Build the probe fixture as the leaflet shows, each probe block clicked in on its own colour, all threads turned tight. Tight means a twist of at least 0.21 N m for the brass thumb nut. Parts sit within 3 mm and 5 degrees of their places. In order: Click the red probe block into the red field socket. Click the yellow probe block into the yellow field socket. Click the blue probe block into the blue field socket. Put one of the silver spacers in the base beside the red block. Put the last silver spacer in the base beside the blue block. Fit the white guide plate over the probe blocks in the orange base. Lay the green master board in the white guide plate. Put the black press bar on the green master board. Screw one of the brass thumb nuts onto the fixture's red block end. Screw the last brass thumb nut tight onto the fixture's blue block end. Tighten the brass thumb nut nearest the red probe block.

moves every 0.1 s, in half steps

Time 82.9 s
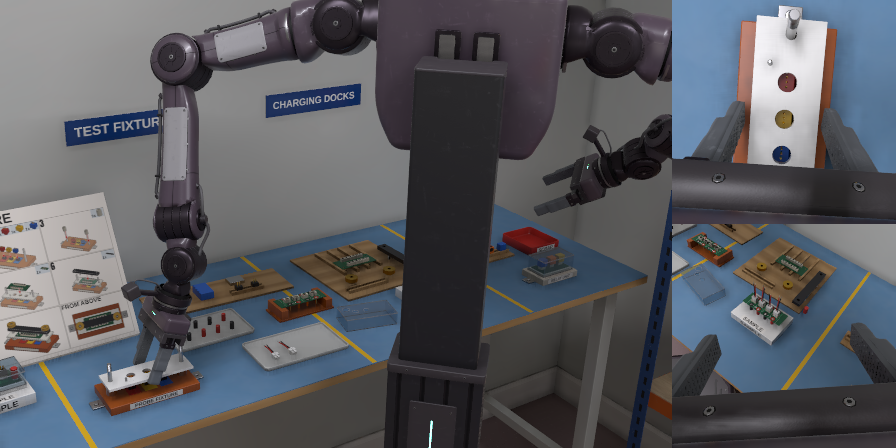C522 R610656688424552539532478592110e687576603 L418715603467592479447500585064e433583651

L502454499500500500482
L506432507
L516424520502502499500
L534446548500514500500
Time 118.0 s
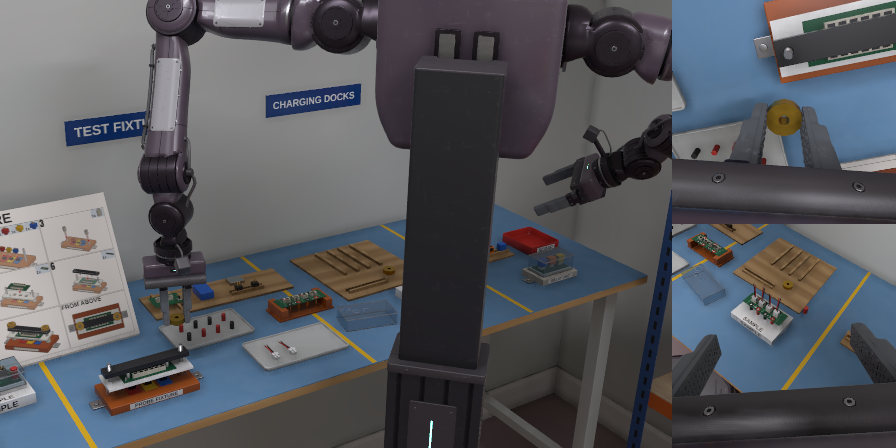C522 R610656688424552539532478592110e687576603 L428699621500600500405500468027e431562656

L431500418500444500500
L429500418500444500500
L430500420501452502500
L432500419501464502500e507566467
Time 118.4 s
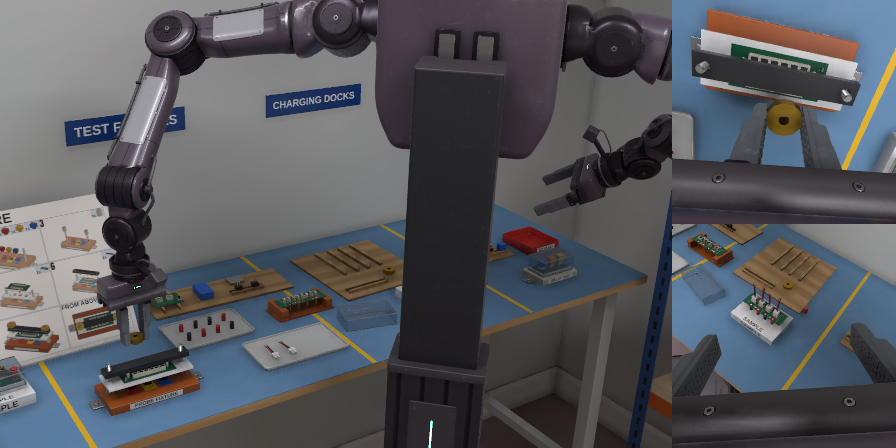C522 R610656688424552539532478592110e687576603 L412699603500600500425500434027e431574651

L443504431500476500500
L460516453
L475514470499496502500
L491506490
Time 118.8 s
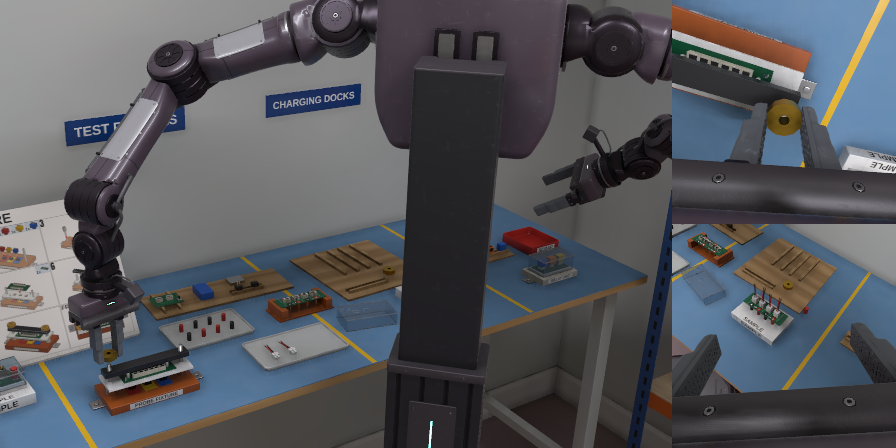C522 R610656688424552539532478592110e687576603 L404702594500600500430500428027e433585643

hold
L502498499
hold
hold
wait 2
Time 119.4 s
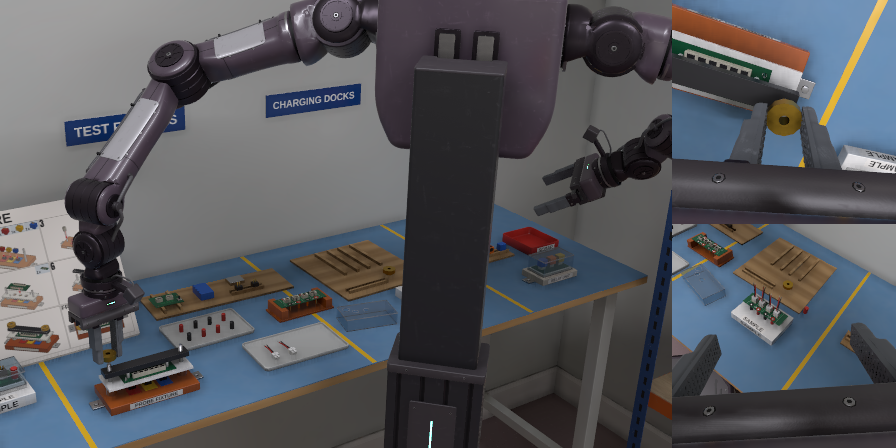C522 R610656688424552539532478592110e687576603 L404702594500600500430500428027e433585643

L503498497
hold
hold
hold
L500502500
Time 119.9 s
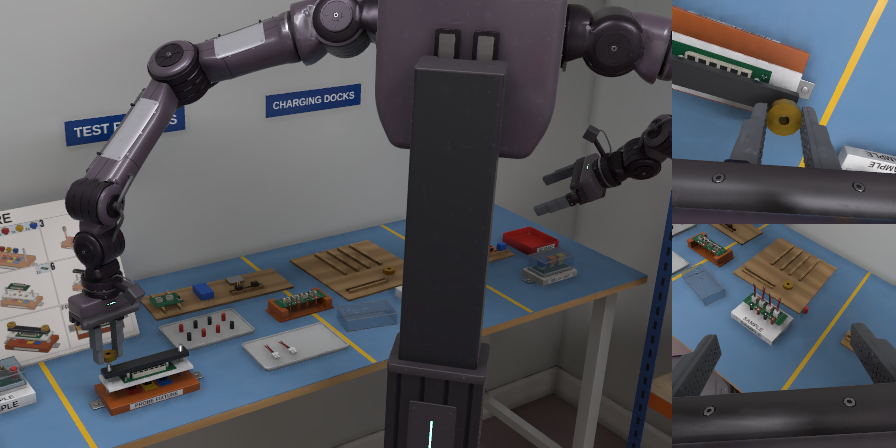C522 R610656688424552539532478592110e687576603 L405702594500600500430500428027e433585643

L501506502
L501508502501500498500
L499510502
L500510500500500500500
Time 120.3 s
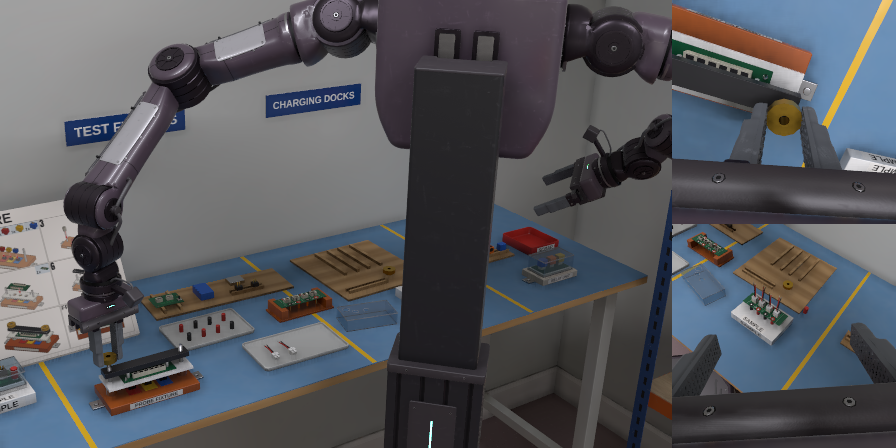C522 R610656688424552539532478592110e687576603 L404704595501600500430501428027e434587642

L500510500
L500510500e501500496
L500506500e498498494
hold
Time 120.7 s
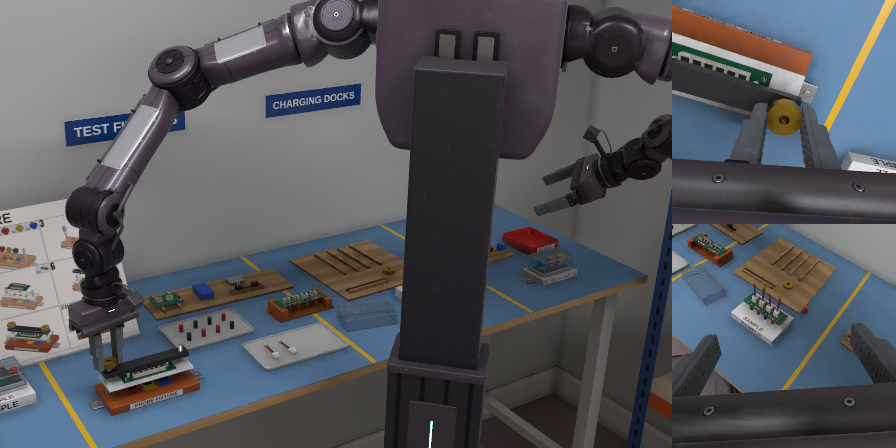C522 R610656688424552539532478592110e687576603 L404706595501600500430500428027e434587641

hold
L500502500500514500500
L500502500500532500500
L500502500500560500500
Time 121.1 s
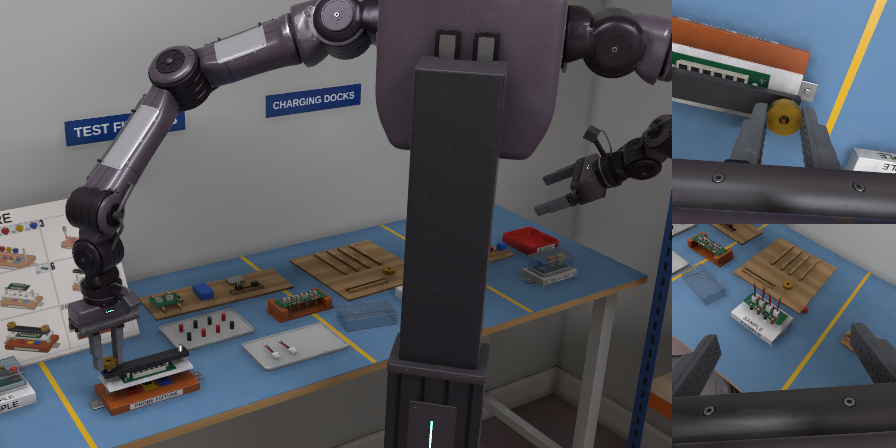C522 R610656688424552539532478592110e687576603 L404706595501600500422500437027e434587641

L500502500502588499500
L500502500502600499500
L500502500502602499500
L500502500502604499500
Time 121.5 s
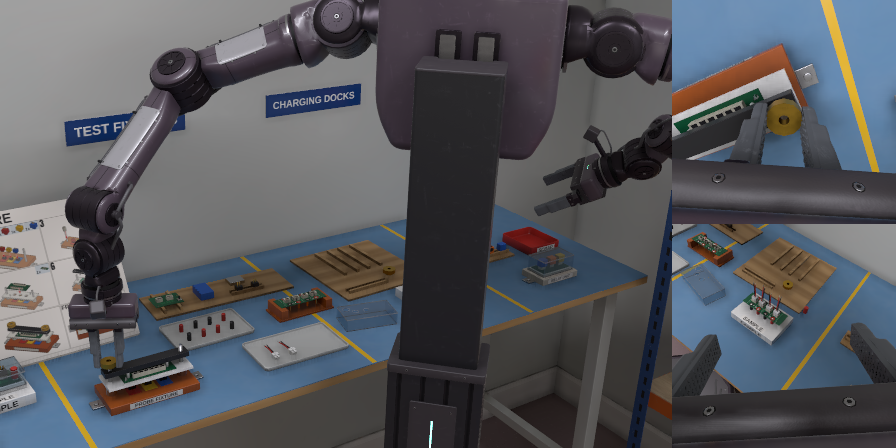C522 R611656688424552539532478592110e687576603 L405706595501600500400501503027e434588642

L498502501502604499500
L498502501502602499500
L498502501502604499500e502500499
L498502501500604500500
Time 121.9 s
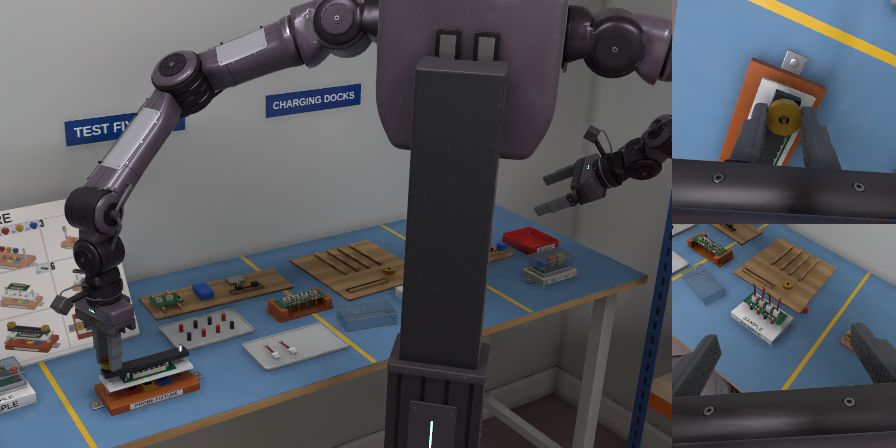C522 R611656688424552539532478592110e687576603 L405706595501600500431501572027e435589643

L498502501502604499500
L496502501502604499500e499498496
L496502501500602500500
L496502501502602501500
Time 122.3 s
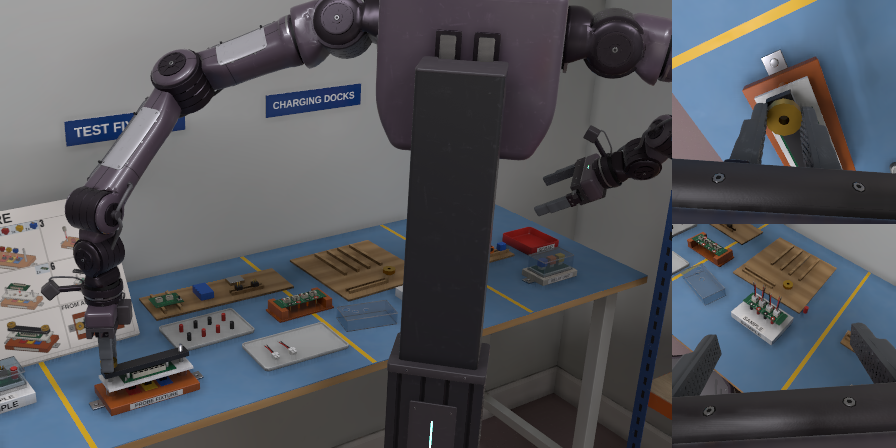C522 R611656688424552539532478592110e687576603 L405706594501600499502501600027e435589643

L496502501502604499500e501502498
L497502503502604499500
L497502503502604501500e499500498
L497502503502604501500
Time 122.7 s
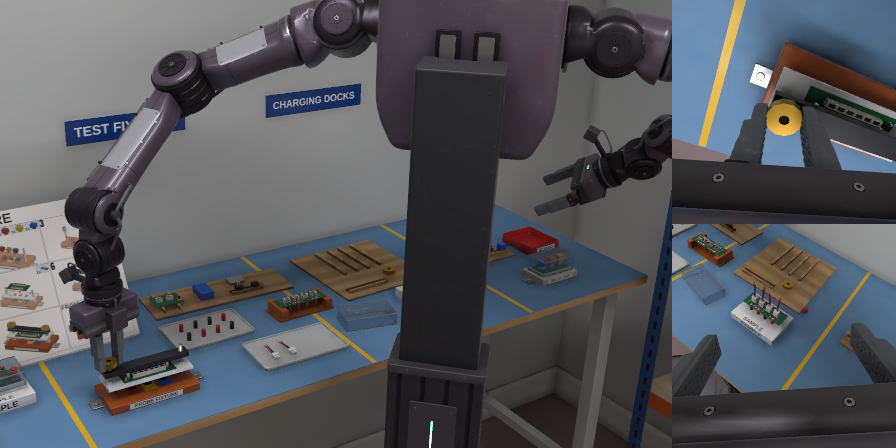C522 R611656688424552539532478592110e687576603 L405706594501600499572500570027e435589643

L497502503502602499500e501500498
L497502503502602499500
L497502505502604499500e499502498
L499502504502604499500
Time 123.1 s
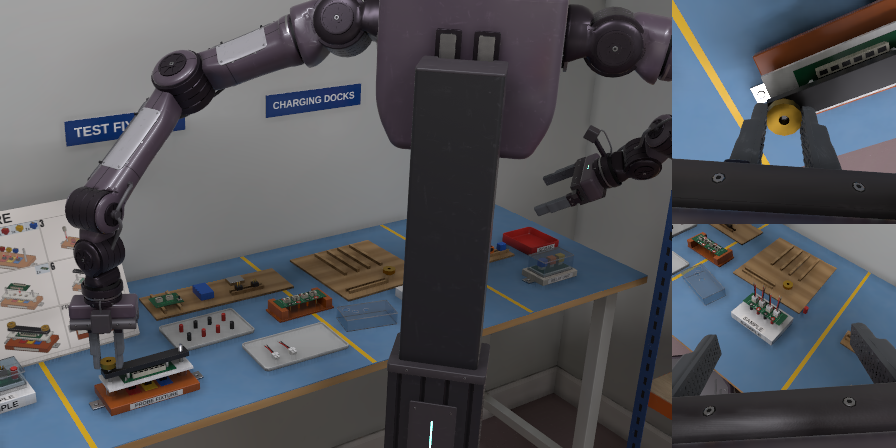C522 R611656688424552539532478592110e687576603 L405706594500600499600500499027e435589643

L499502504504604499500e501502498
L499502504503604497500
L499502504501602498500e498500494
L499502504502602499500
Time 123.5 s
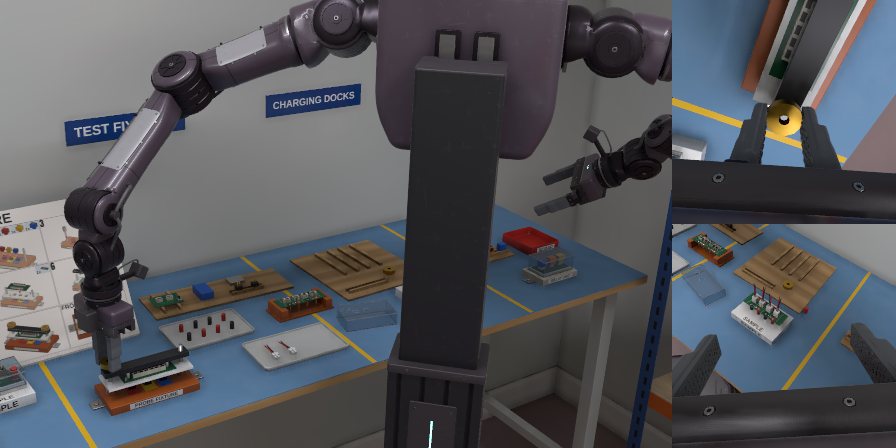C522 R610656688424552539532478592110e687576603 L404706594500600499571499429027e435589643

L501502504502604499500
L501502504502604499500
L501502502502600499510
L501502502502588499500
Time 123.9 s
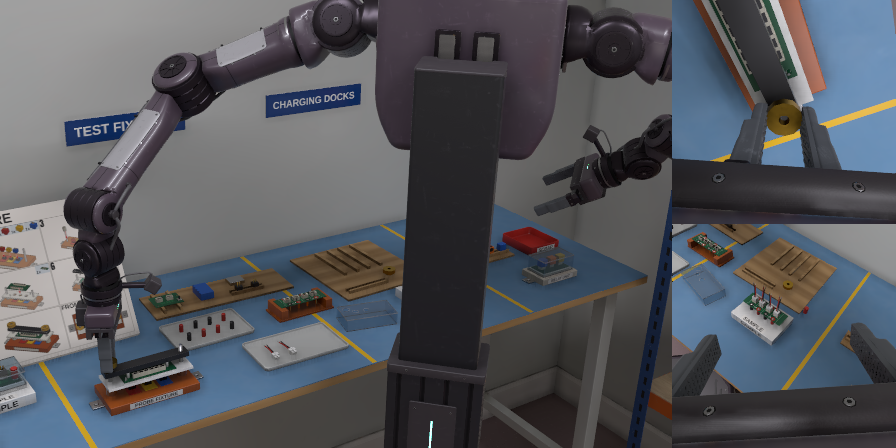C522 R610656688424552539532478592110e687576603 L404706594500600500501500400027e435591643

L501502502499570498500
L501502502500540500500
L501502502502512499500
hold
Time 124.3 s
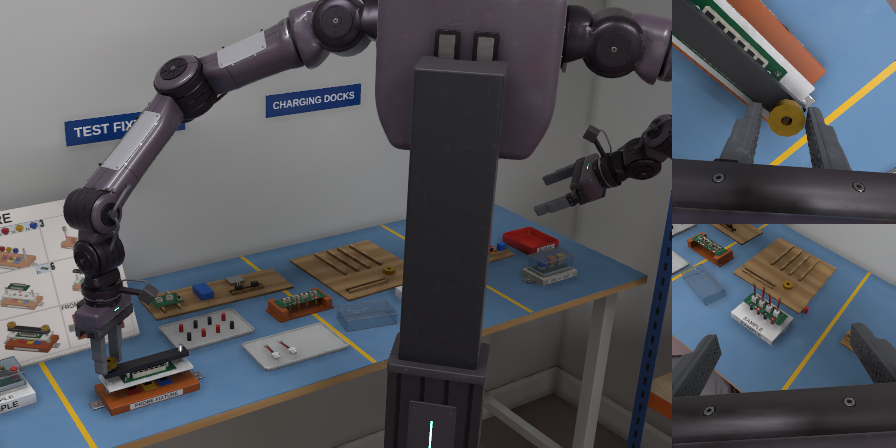C522 R610656688424552539532478592110e687576603 L404707595500600500468500405037e436592644

hold
hold
hold
L501498498500488500500
L501498496500472500500
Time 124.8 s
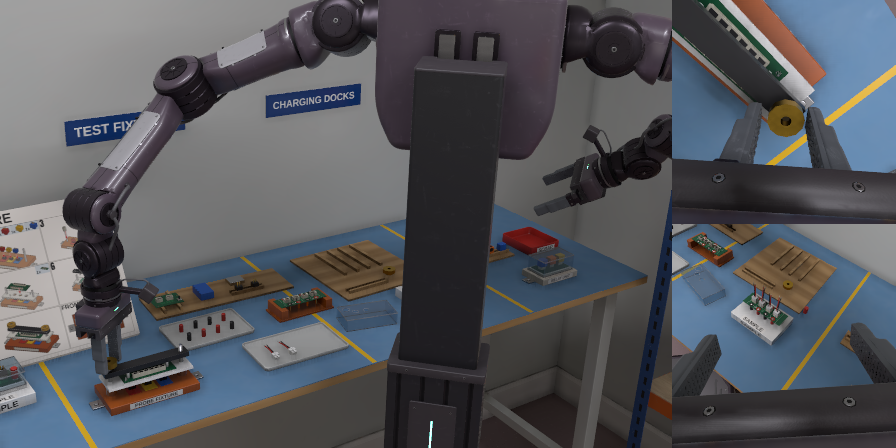C522 R610656688424552539532478592110e687576603 L404706595501600500475500403037e436592644

L501498498500454500500
L501500498500438500500
L501500498498420501500
L502498499498406501500
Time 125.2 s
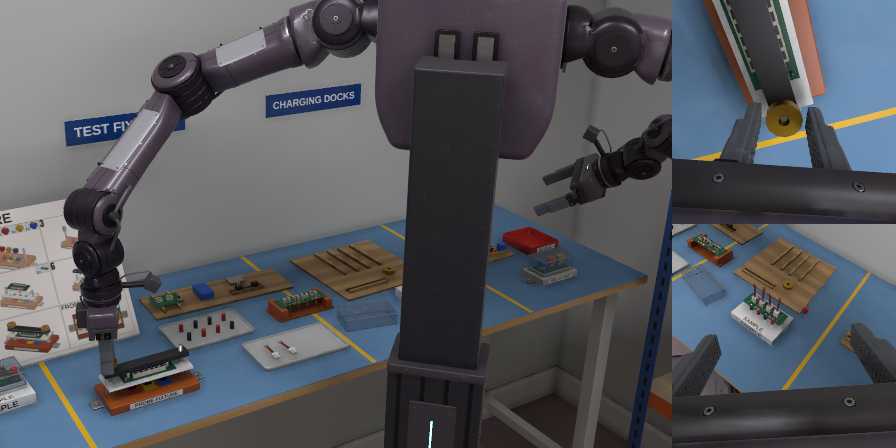C522 R610656688424552539532478592110e687576603 L404706595501600500528499404037e435590643

L502498499500398500500
L501500498500398500500
L500500500500398500500
L500498500500398500500
